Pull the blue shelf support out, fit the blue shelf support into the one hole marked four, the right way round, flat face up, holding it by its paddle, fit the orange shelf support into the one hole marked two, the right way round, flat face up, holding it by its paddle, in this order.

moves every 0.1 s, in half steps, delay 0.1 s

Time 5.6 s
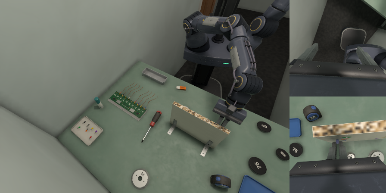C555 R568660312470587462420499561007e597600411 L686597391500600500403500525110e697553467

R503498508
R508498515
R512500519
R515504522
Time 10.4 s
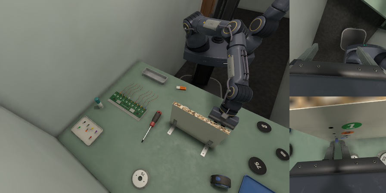C555 R569675314471588462421500561018e600605410 L686597391500600500403500525110e697553467

R490482595511540488500
R469480608514554483500
R452480612516566480500
R439482602514572480500e488472510
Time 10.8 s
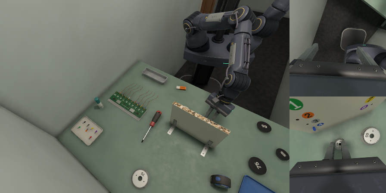C555 R565672334470593478444501583018e606595417 L686597391500600500403500525110e697553467

R429484593511572480500e477476503
R422490583507572481500e469480498
R416494577504576484500
R416496572501576487500
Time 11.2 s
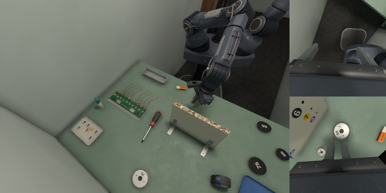C555 R550669353478598499495500600018e601589419 L686597391500600500403500525110e697552467

R413496569498576490500
R413498566497574492500
R413498563497574492500e452500487
R407500564496576493500e449504485
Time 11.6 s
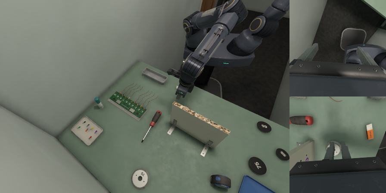C555 R532669368488599507550500587018e592586418 L686597391500600500403500525110e697552467

R410500561494574495500e446504487
R410500561496574496500e443506488
R408502559496576496500e437508488
R408502556494574497500e436510489
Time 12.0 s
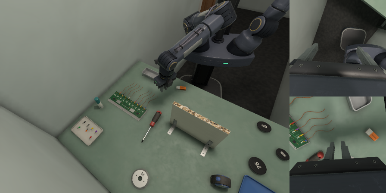C555 R512669381497600508589499546018e580587415 L686597391500600500403500525110e697553467

R408502556493574499500e436514492
R411502556494572500500
R410502555496572502500
R411502554496572502500
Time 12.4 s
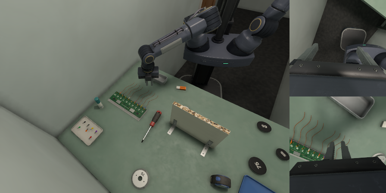C555 R493670393501600504600499491018e566589413 L686597391500600500403500525110e697553467

R411504554496572502500
R428504545496560502500
R449502531497542503500e462520500
R467500521497526503500e477516498
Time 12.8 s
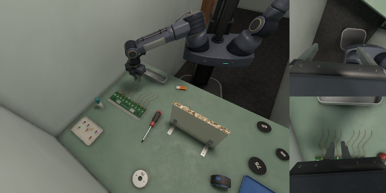C555 R475671403501600501584499445018e551593414 L685597391500600500403500525110e697553467

R483500512499514501500
hold
hold
hold
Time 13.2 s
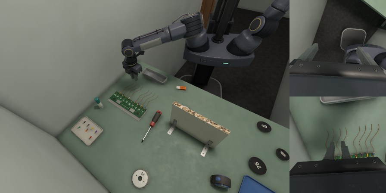C555 R472671405501600500578499437018e547595414 L685597391500600500403500525110e697553467

hold
hold
R503498500
hold
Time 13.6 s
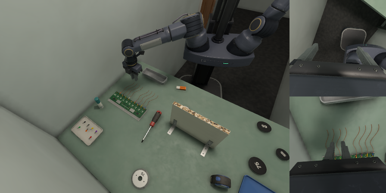C555 R472671405500600500578500438018e548595414 L685597391500600500403500525110e697553467

hold
hold
R500496503 L500496503
R501484501e500484500 L500482503e500482500
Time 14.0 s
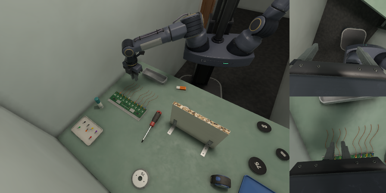C555 R472671405500600500578500438018e548595414 L686597391500600500403500525110e697553467

R501466501e500466500 L500466503e500464500
R501452501e500456500 L501454501e501456499
R500444503e501454501 L501446501e501456496
R500450503e500456500 L501450501e500458497
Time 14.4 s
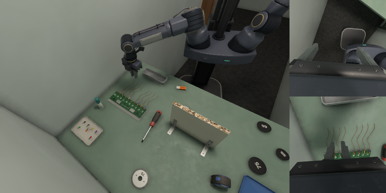C555 R472663405501600500578500438018e548589414 L685589391500600500403500525110e697547467

R501456501e500458500 L501456501e499458499
R501460501e500460500 L500460503e500460500
R500464500e499462499 L500464503e500460500
R500476503e497472497 L502476504e500464503
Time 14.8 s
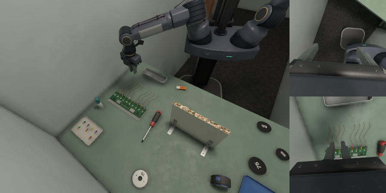C555 R472653405500600500578500438018e548579414 L685579391500600500403500525110e697538467

R500490503
hold
hold
L501498501
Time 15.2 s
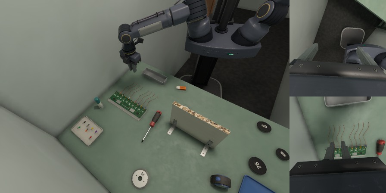C555 R472652405501600500578500438018e548576414 L685577391500600500403500525110e697533468

hold
B502499500
B509497500
B519493500
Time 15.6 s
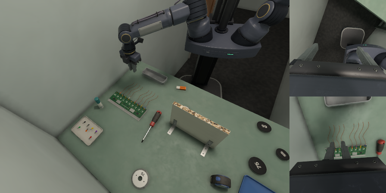C555 R472651405500600500578500438018e548576413 L685577391500600500403500525110e697533467

B530488500
B540484500
B549481500
B555479500
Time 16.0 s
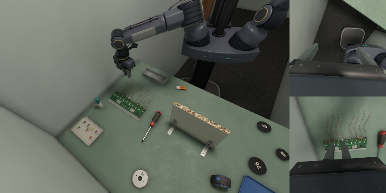C555 R463651392500600500578500438018e540576403 L676577378500600500403500525110e689533457

B558478500
B562476500
B561476500
B560477500
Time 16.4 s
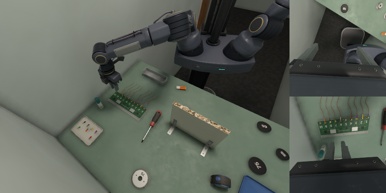C555 R447652369500600500578500438018e524576381 L660578356500600500403500525110e674533435

B557478500
B549481500
B542484500
B534487500
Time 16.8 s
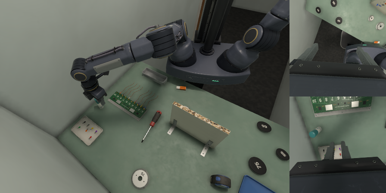C555 R432652349501600500578500438018e509575360 L645577335500600500403500525110e658533414

B524491500
B513495500
hold
hold
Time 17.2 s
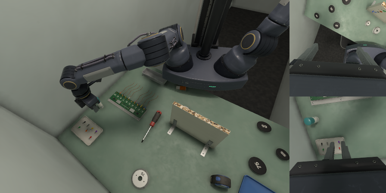C555 R427652341501600500578500438018e502575351 L640577328500600500403500525110e652533405

hold
hold
hold
hold
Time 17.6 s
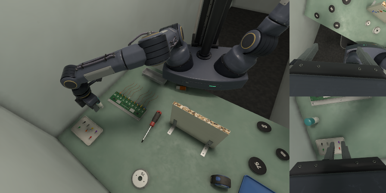C555 R427652342501600500578500438018e502576350 L640577328500600500403500525110e652533404

hold
R487510496
R470522488500502500500
R450538477
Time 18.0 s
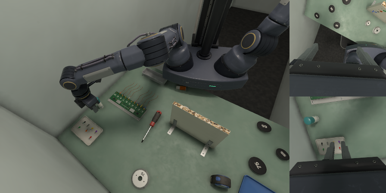C555 R425653341501600500578500438018e501576350 L640577328500600500403500525110e652533404

R436550472499502501500
R427562470499504501500
R425570468
R435576469499502501500
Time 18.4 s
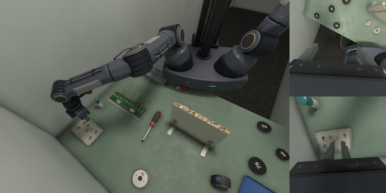C555 R411665334501600500577500436018e487589352 L640577328500600500403500525110e652533404

R448580473499502501500
R470576480
R487564488
R497544494
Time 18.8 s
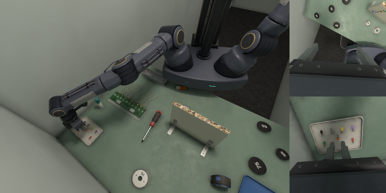C555 R401682329501600501576500435018e473606358 L640577328500600500403500525110e652533404

R500526500
R500510500
hold
R501498501
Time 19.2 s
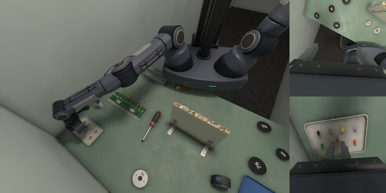C555 R401687329500600500576500435018e471611359 L640577328500600500403500525110e652533404

hold
R501498501500500500496
R501502499500494500500
R501508499500488500500
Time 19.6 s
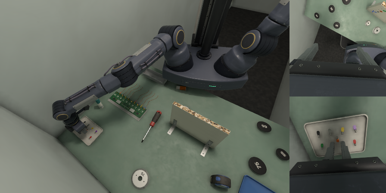C555 R401687329500600500576500435018e471611359 L640577328500600500403500525110e652533404

R501510499500490500500
R501508501
R501504501
R501504501
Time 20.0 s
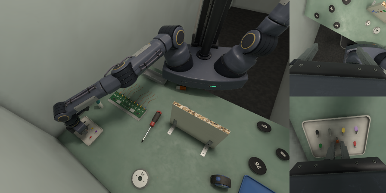C555 R401690328500600500580500440014e470613360 L640577328500600500403500525110e652533404

hold
R500502503
R501502501
R501504501
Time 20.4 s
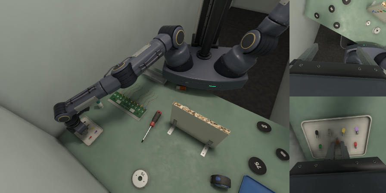C555 R401691328500600500580500440014e470613360 L640577328500600500403500525110e652533404

R501504501
R501498501
hold
hold
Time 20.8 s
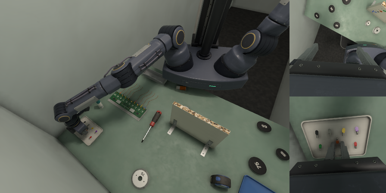C555 R401691328500600500580500440014e470613360 L640577328500600500403500525110e652533404

hold
hold
hold
R501498501500500500494
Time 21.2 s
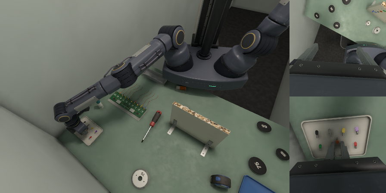C555 R401691328500600500580500440014e470613360 L640577328500600500403500525110e652533404

hold
hold
hold
hold
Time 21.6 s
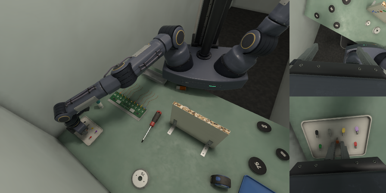C555 R401691328500600500580500440008e470613360 L640577328500600500403500525110e652533404

R503498503500500500497
hold
R501498501
hold
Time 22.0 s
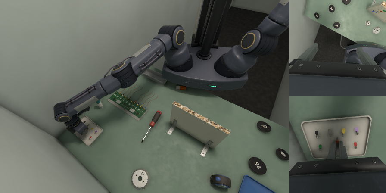C555 R401691328500600500580500440007e470613360 L640577328500600500403500525110e652533404

hold
R506480503500498500500
R510456504499496501500
R524426504499490501500
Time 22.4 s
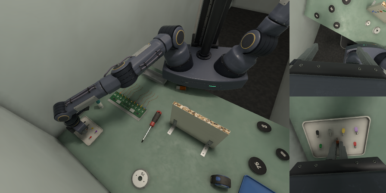C555 R401688328500600500580500440007e470612360 L640577328500600500403500525110e652533404

R543408507500480500500
R563400509500470500500
R578406510500462500500e585408471
R591414511500456500500
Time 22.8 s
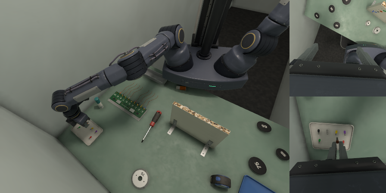C555 R411669330500600499589500455007e482594353 L640577328500600500403500525110e652533404

R599420511501452499500
R605428514503448500500
R606434512501446501500
R611438511500444500500e597424523
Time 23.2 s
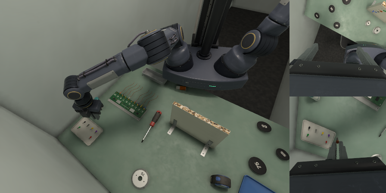C555 R432653332499600499599500490007e502574351 L640577328500600500403500525110e652533404

R612442512501444499500
R612448512501444499500
R614452511501442499500
R616454511501438499500
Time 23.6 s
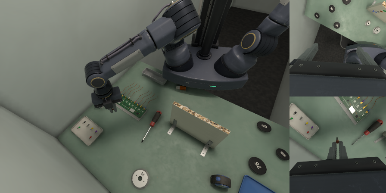C555 R457642333500600498595500531007e523558358 L640577328500600500403500525110e652533404

R615458509500440500500e581450563
R618464506500438500500
R619468508500436500500
R620474506501434499500
